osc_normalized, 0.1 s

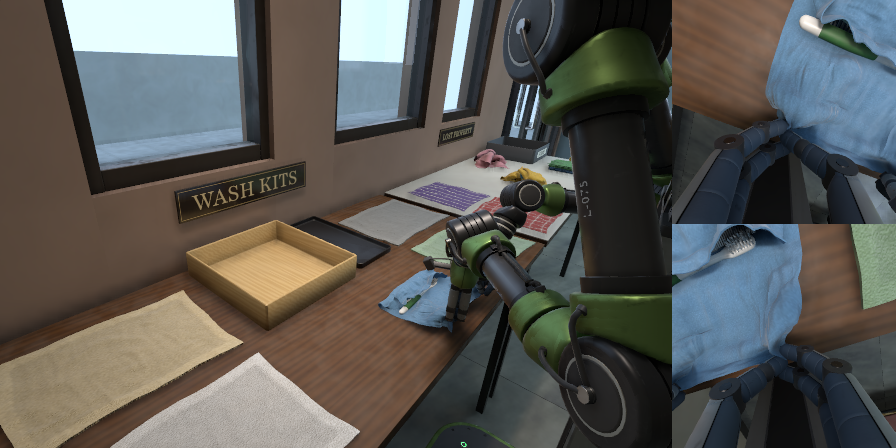R 188 -81 47, 0 0 -100, -26 -97 0, 0, tips 0 -5 144, 12 4 146, -12 -2 144. L 195 65 47, 0 0 -100, 29 -96 0, 0, tips 0 5 144, 12 -6 147, -12 2 145. Base. Camera -16 749 546, 58 -71 -41, -76 -64 4

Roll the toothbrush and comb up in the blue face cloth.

[0.016, -0.003, 0.038, -0.011, 0.006, 0.027, 1.00, 0.000, 0.000, 0.000, 0.000, 0.000, 0.000, 0.000, 0.000, 0.000, 0.025, -0.001, 0.037, 0.001, 0.001, -0.022, 1.00, 0.000, 0.000, 0.000, 0.000, 0.000, 0.000, 0.000, 0.000, 0.000, 0.000, 0.000, 0.000]
